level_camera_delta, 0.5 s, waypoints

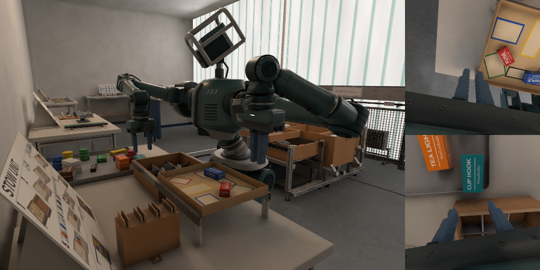R -253 276 1018, 1 100 0, 75 0 66, 55. L 134 184 585, 0 100 0, -54 0 84, 12. Base. Camera 1169, 0 21 98, 100 1 0

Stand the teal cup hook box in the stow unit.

R473506549501524500500 L500500500500500500500 B500500500
